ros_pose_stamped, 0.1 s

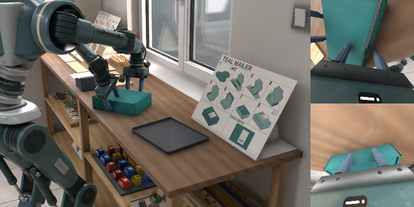R 554 -107 47, -19 -4 -98, 16 -99 1, 58. L 397 -113 53, 46 6 -88, -87 -15 -47, 69. Base. Camera -821 -1225 669, 76 55 -36, 58 -81 -1
right_pose: {position: {x: 0.5543, y: -0.1074, z: 0.0465}, orientation: {x: 0.992, y: 0.082, z: -0.099, w: 0.012}}
right_gripper: {position: 0.0580}
left_pose: {position: {x: 0.3973, y: -0.1131, z: 0.0529}, orientation: {x: -0.742, y: 0.626, z: -0.161, w: 0.180}}
left_gripper: {position: 0.0687}
base: {forward: 0.0000, left: 0.0000, turn_left: 0.000}

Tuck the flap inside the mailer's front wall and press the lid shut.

right_pose: {position: {x: 0.5544, y: -0.1073, z: 0.0459}, orientation: {x: 0.992, y: 0.082, z: -0.099, w: 0.011}}
left_pose: {position: {x: 0.3961, y: -0.1128, z: 0.0484}, orientation: {x: -0.742, y: 0.628, z: -0.158, w: 0.176}}
left_gripper: {position: 0.0679}
